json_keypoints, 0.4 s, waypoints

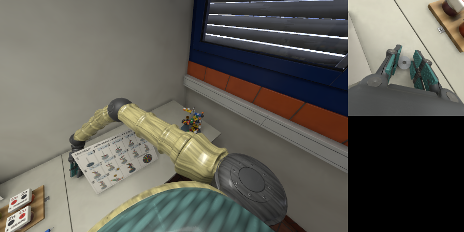R 773 218 31, -44 47 -76, 73 68 0, 32. Base. Head -42 43. Camera 112 -56 841, 54 -49 -68, -67 -74 0
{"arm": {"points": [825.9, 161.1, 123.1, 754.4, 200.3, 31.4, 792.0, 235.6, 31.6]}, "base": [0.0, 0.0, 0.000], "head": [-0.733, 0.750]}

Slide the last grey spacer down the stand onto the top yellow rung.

{"arm": {"points": [825.8, 161.1, 151.9, 765.8, 211.1, 60.2, 780.5, 224.9, 60.3]}, "base": [0.0, 0.1, 0.000]}
